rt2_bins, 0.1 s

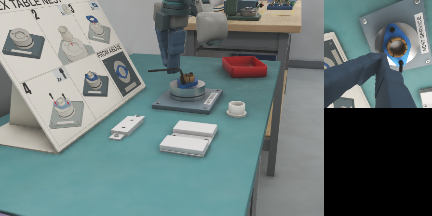R 592 202 86, 13 -4 -99, -97 21 -14, 0. Camera 20 829 297, 65 -67 -35, -72 -69 -2

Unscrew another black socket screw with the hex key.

0 120 138 128 127 128 121 255
